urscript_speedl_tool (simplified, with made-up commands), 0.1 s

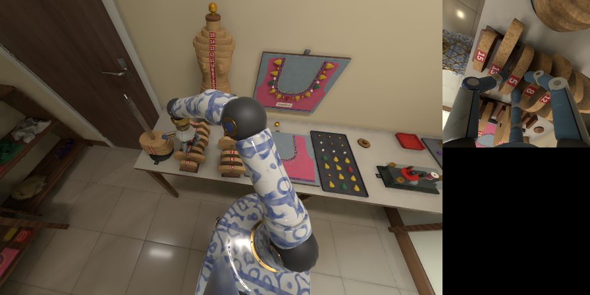R -163 639 418, 0 100 0, 15 0 99, 33, tips 0 -25 146, 21 13 146, -21 12 146. Base. Camera 744, 0 85 53, 100 0 0

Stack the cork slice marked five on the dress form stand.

speedl(in_tool([0.001, -0.007, 0.023, 0.00, 0.00, 0.00]), a=5)
rq_move(196)
set_thumb([0.000, 0.000, 0.000])
set_index([0.000, 0.000, 0.000])
set_middle([0.000, 0.000, 0.000])
set_base([0.000, 0.000, 0.00])
